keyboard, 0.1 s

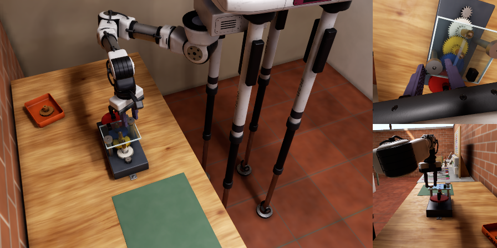R -191 868 842, 0 100 -1, -66 -1 -75, 38. Base. Camera 1850, 1 73 69, 100 -1 0

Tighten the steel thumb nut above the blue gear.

> d1 q13
